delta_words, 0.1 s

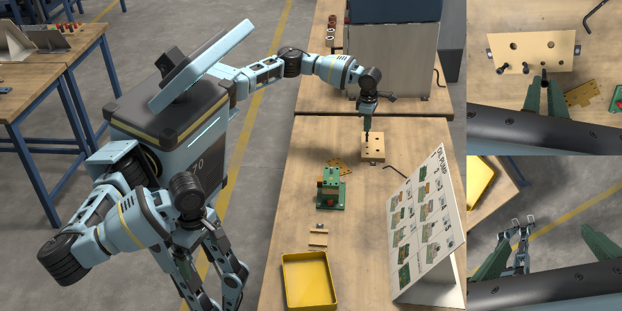R -179 875 795, 0 100 0, -53 0 -85, 110. L 401 1075 1576, 0 100 -1, -46 -1 -89, 12. Base. Camera 1196, -7 59 81, 99 11 0

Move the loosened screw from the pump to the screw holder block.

R right 0 L right 3 down 8 away 3 cw 1 close 12 B500500500
